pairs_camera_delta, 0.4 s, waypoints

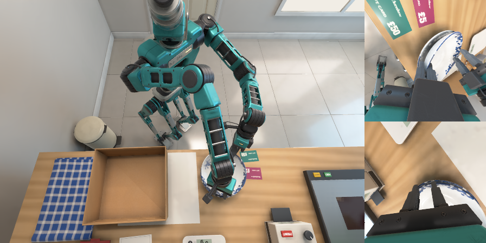R 158 293 685, 14 69 71, -86 -27 43, 32. L 217 146 739, -24 77 59, -37 49 -79, 8. Camera 805, 2 -41 -91

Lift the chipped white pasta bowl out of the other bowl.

R: position x=-14 y=+5 z=-48 rotation rx=+0.1 ry=+0.3 rz=-4.4 grip=-1 | L: position x=+0 y=-4 z=-8 rotation rx=-1.3 ry=-0.6 rz=+0.1 grip=-8
